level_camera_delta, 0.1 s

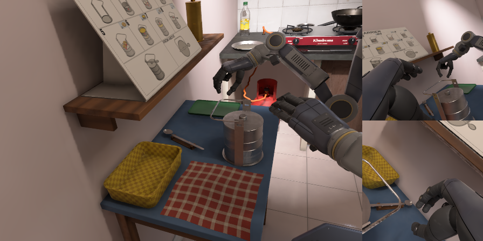R 119 394 879, -40 92 -4, -91 -40 -7, 25, tips 15 27 125, 23 67 126, 6 67 126, -10 40 66, -21 39 59. L 231 318 491, -5 64 77, 40 72 -57, 96, tips 15 12 123, 21 -106 124, 4 -106 125, -13 -107 122, -28 -104 102. Base. Camera 590, -5 50 87, 99 10 0

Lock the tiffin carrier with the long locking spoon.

R472529533499497510501t500500500i500500500m500500500r499500500l500500500 L500500500
